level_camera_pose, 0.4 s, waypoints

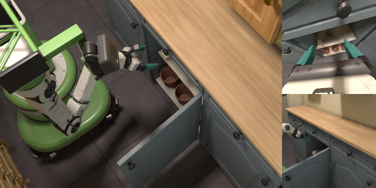R -118 1479 821, 67 63 38, 49 0 -87, 94. Camera 1793, -9 91 40, 99 10 0
R470870455567563538549500413094

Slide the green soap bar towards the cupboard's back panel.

R470895455
